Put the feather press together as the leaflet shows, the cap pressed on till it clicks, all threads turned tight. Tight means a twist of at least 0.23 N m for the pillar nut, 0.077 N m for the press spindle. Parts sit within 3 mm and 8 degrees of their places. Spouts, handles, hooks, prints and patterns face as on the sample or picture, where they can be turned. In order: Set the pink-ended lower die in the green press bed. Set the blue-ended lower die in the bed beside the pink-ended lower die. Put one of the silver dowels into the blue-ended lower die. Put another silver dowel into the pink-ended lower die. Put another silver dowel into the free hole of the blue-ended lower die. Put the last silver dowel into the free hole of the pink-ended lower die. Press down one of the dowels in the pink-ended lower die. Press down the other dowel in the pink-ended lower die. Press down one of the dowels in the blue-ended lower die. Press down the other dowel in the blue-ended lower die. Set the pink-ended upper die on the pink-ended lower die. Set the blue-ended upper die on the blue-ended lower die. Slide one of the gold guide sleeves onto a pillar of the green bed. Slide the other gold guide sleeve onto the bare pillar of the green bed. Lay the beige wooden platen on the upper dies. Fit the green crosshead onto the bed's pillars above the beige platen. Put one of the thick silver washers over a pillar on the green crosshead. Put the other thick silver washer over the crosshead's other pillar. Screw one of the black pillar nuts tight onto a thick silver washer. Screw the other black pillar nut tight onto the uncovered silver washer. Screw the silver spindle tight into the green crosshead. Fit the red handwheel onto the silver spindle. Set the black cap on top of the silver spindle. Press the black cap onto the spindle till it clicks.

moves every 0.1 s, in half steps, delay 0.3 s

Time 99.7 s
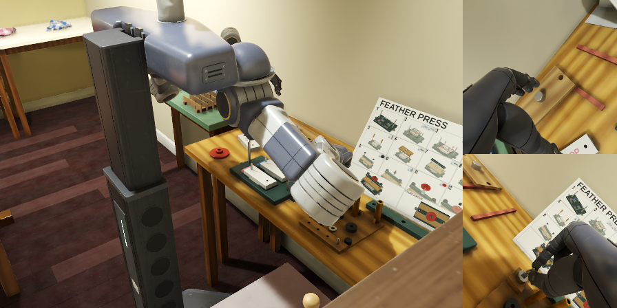C531 R564665492516595526552470580000t515536624i516553625m507545563r490543556l478542551e534602384 L524644596500600500403500475096t515512623i521394624m504394625r487393622l472396602e433634595

R469514487483504511500
R467512487483500511500
R467512487485498513500
R467510487487498511500
R471508489487498509500
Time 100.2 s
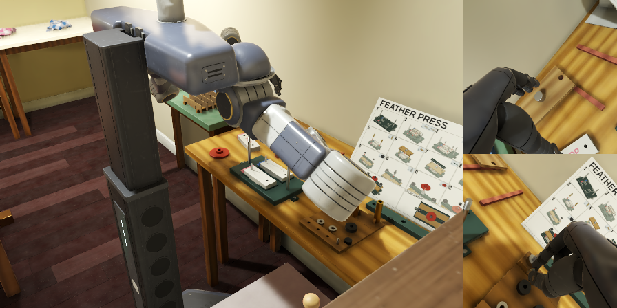C531 R557668489509599511559486580000t515536624i516553625m507545563r490543556l478542551e541599387 L524644596500600500403500475096t515512623i521394624m504394625r487393622l472396602e433634595

R481504492491498505500
R490500497496498502500
hold
hold
Rt502513495i502489496
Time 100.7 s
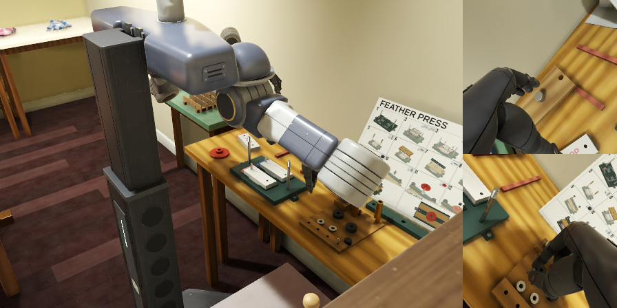C531 R551671487501600500558499582000t515536624i516553625m507545563r490543556l478542551e545596390 L524644596500600500403500475096t515512623i521394624m504394625r487393622l472396602e433634595

Re491512493
Re471538487
Re455556482
R498500498t502511496i502487495e449562485
Re447564491
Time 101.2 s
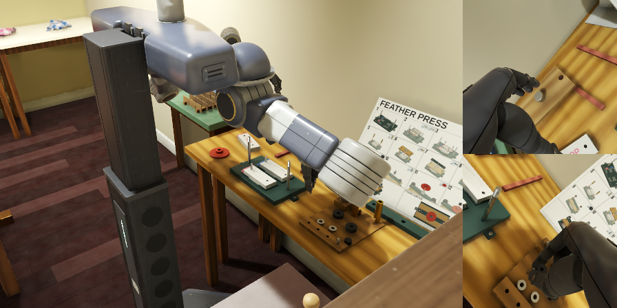C531 R550671487501600500557500582000t515537623i516554626m507545563r490543556l478542551e543600389 L524644596500600500403500475096t515512623i521394624m504394625r487393622l472396602e433634595

Re444566497
Re456550500
hold
hold
R498496500
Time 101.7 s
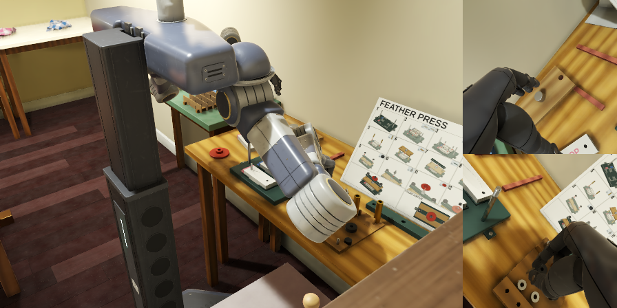C531 R550671486501600500558500582000t516537623i516554626m507545563r490543556l478542551e529616386 L524644596500600500403500475096t515512623i521394624m504394625r487393622l472396602e433634595

R495480508e524492506
R492462519e543496518
R488450545
R484446569500500502500
R480454585
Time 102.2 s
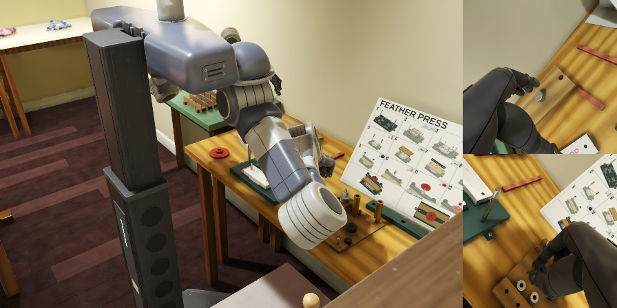C531 R550669487500600500558500582000t516537623i516554626m507545563r490543556l478542551e530616387 L524644596500600500403500475096t515512623i521394624m504394625r487393622l472396602e433634595

R478470592e594546635
R473490596e576538639
R473508596e552534633
R474530590e528530611
R477550582e506528587
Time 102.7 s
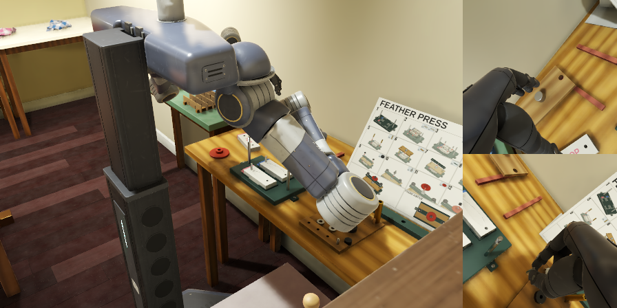C531 R546657506499600500558501582000t516537623i516554626m507545563r490543556l478542551e553626411 L524644596500600500403500475096t515512623i521394624m504394625r487393622l472396602e433634595

R480568568e493530560
R483580555502500500500e485530539
R488580539e482526520
R494572526e483520509
R495556514
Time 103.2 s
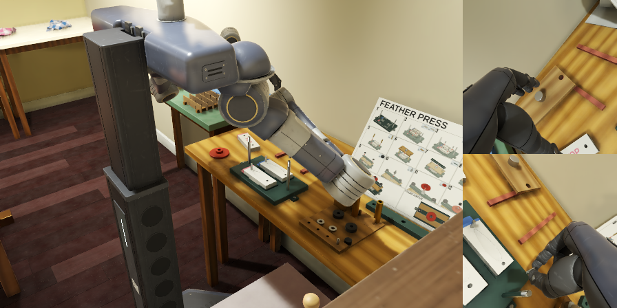C531 R540670531499600499558501582000t516537623i516554626m507545563r490543556l478542551e558636441 L523644596500600500403500475096t515512623i521394624m504394625r487393622l472396602e433634595

R498540504
R498520498
hold
hold
hold
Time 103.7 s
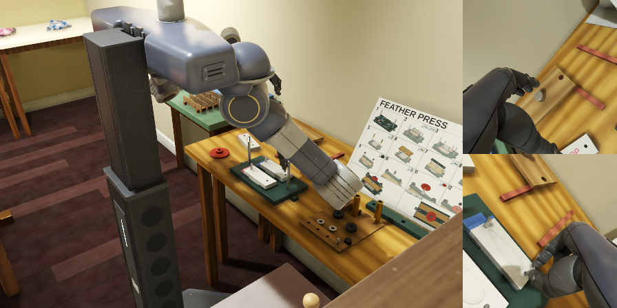C531 R539685536499600499558501582000t516537623i516554626m507545563r490543556l478542551e555640442 L523644596500600500403500475096t515512623i521394624m504394625r487393622l472396602e433634595

R502502498506500499500t501511497
R502504498508500499500
R500504496506500499500
R498504496
R500504498
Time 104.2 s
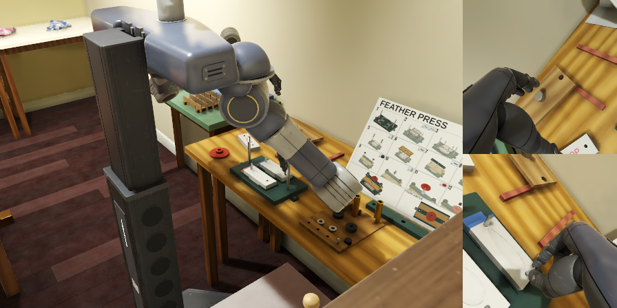C531 R539686536500600502558498582000t515537624i516554626m507545563r490543556l478542551e554640441 L523644596500600500403500475096t515512623i521394624m504394625r487393622l472396602e433634595

R500504500
R498504500
R498502498
hold
hold
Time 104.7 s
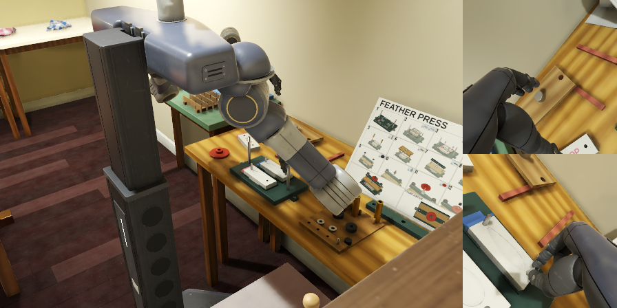C531 R539687536500600504558496582000t515537624i516554626m507545563r490543556l478542551e553641439 L523644596500600500403500475096t515512623i521394624m504394625r487393622l472396602e433634595

hold
Rt501505498i501493498
Rt499500500i500499500
R498500498t500498500i500501500
Rt500497500i500503499
Rt500496500i499504499
Rt500492500i498511499m500500502r500499502l500499501
Ri499510500m500497504r500496504l500499503
Rt500496500m500500505r500499505
Rm500498505r500499503l501498506
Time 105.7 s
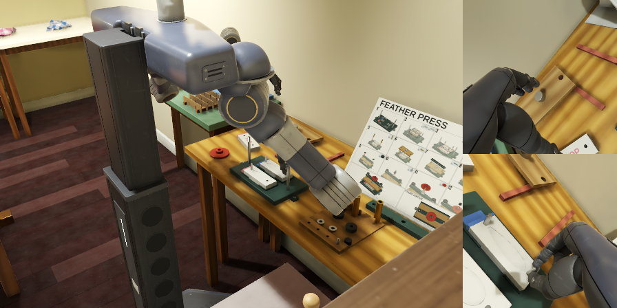C531 R539687536500600504558497582004t515532624i516557625m507545563r490543556l478542551e553641439 L524644596500600500403500475096t515512623i521394624m504394625r487393622l472396602e433634595

Rm499500507r500501505l501500503
Rl500500503
R500498498m500501504l500500502
R500484498r500500502
R500462498500496500500
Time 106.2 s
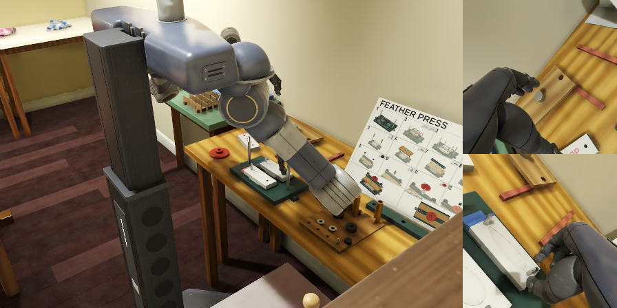C531 R539687536500600504558497582013t515527624i515567625m507543570r490541561l478539557e553641439 L523644596500600500403500475096t515512623i521394624m504394625r487393622l472396602e433634595

R509438489500490500500r500499501l501500501e529470493
R524418474500484500500r500499501e541446473
R538416453500478500500
R546428434498474500500
R549450418498472500500
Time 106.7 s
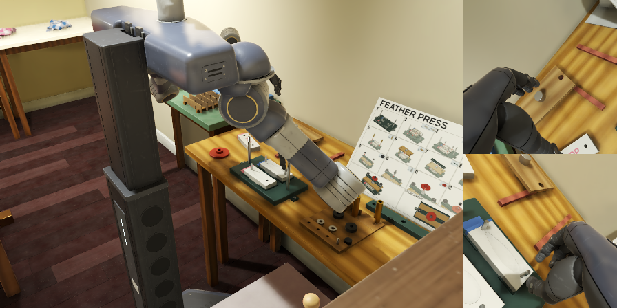C531 R541677535500600504554497584013t515527624i515567625m507544574r490541565l479539559e559634437 L523644596500600500403500475096t515512623i521394624m504394625r487393622l472396602e433634595

R551474406498470500500
R545498400498468502500
R539514397498468502500e457406392
R535526399498470500500
R533534403500470500500
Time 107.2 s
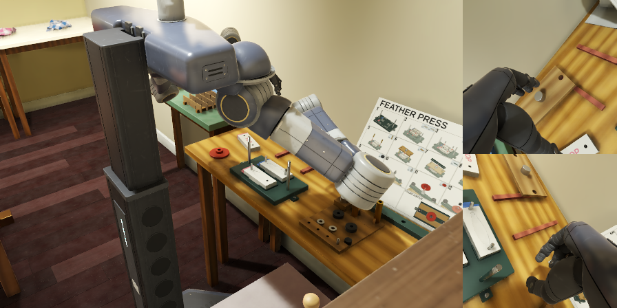C531 R554664514500600502530498595013t515527624i515567625m507544574r490540566l479539559e558613407 L524644596500600500403500475096t515512623i521394624m504394625r487393622l472396602e433634595

R529538404500470500500
R523544404498470500500
R517546403498468500500
R513546403500468500500
R507544404500472498500
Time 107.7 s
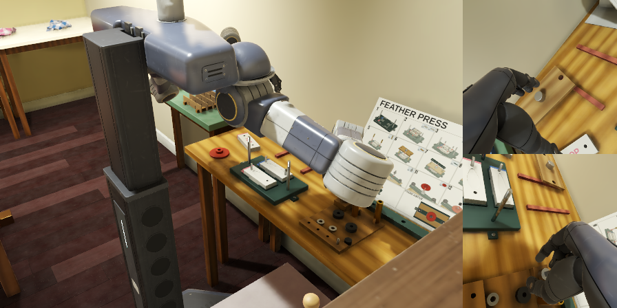C531 R563672487499600501503499600013t515527624i515567625m507544574r490540566l479539559e543598388 L524644596500600500403500475096t515512623i521394624m504394625r487393622l472396602e433634595

R502540412498476498500
R498534432498482500500
R498528458498488500500e488506497
R498518480
R499508492
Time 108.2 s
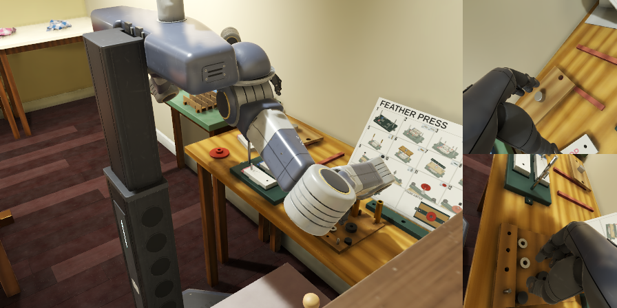C531 R566684462500600501478499598013t515527624i515567625m507544574r490540566l479539559e528606382 L524644595500600500403500475096t515512623i521394624m504394625r487393622l472396602e433634595

hold
hold
R496510502t500502500i500497500
R496524502t500504500i500496500
R496528500i500496500
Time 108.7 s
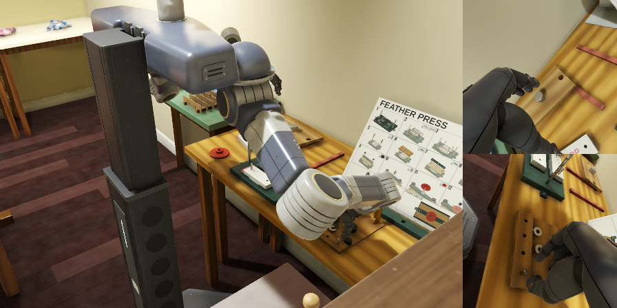C531 R566688458500600500475500597013t515527624i515567625m507544574r490540566l479539559e527607382 L524644596500600500403500475096t515512623i521394624m504394625r487393622l472396602e433634595

R498524500t500503500i500496500
R498518500t500503500i500496500
R498512500t500503500i500495500
Rt500503500i501495500
R498500500t500503500i501495500
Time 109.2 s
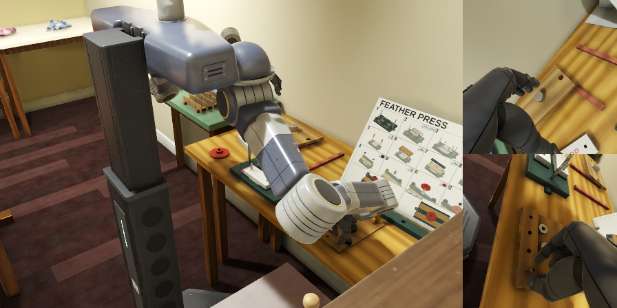C531 R566694458500600500475500597007t515531624i515562625m507544574r490540566l479539559e527611384 L524644596500600500403500475096t515512623i521394624m504394625r487393622l472396602e433634595

R498500500t500503500i501495500
Rt500503500i500495500
Rt500499500i500497500
Rt501504499i501495498r500500499
Rt501510497i502491496m500500497r500500497l500500497
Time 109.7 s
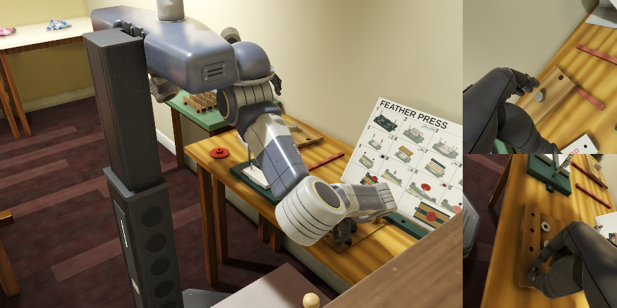C531 R566695458500600500475500597000t515535624i516556626m507544574r490540566l479539559e527611384 L524644596500600500403500475096t515512623i521394624m504394625r487393622l472396602e433634595

Rt501513496i502489495
R498496500m500500497r500500497
R496482504t501512496i502488495m500500497r500500497l501501498
R491466511m500500497l501501498e507478495
R477462536m500500497r500500497l501501498e516474497
